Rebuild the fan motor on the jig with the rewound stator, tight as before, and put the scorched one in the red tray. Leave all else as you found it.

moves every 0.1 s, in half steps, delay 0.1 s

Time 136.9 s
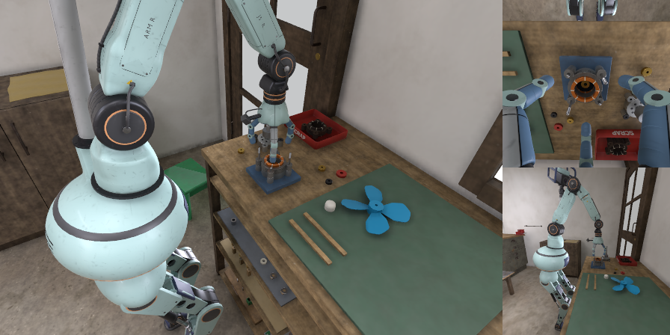C539 R516634441500600499498501600107t500438647i553531647m447530647e469502417

hold
hold
hold
R498478502500498500500t500512500i490494500m509495500
R498456510500496500500
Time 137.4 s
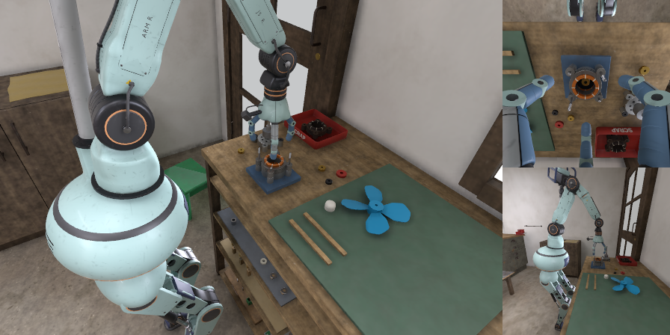C539 R516631441500600499498501600102t500441647i552530647m448530647e468501416

R501454546500490500500t500510500i490495500m509495500
R502466582500482500500t500505500i490494498m510495499
R503474606500476500500t500503500i490494494m510494495
R503480612500474500500t500504500i490494491m510494492
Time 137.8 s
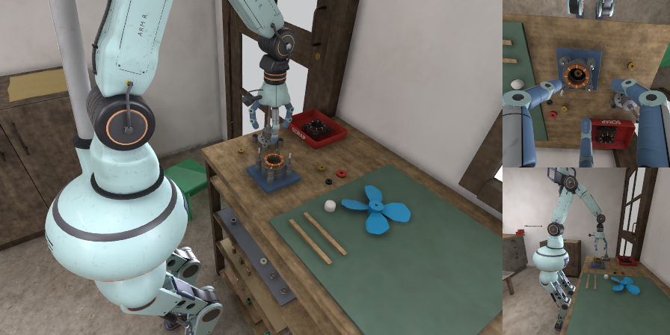C539 R516623456500600499485501599075t500452647i538522645m461522646e465501420

R503484612502474500500t500510494i488494488m512493487
R503484612502474502500t500512490i490494491m510494490
R503484612502474502500t500512488i490494495m509495494
R501492602502478500500t500511491i491495498m509495498
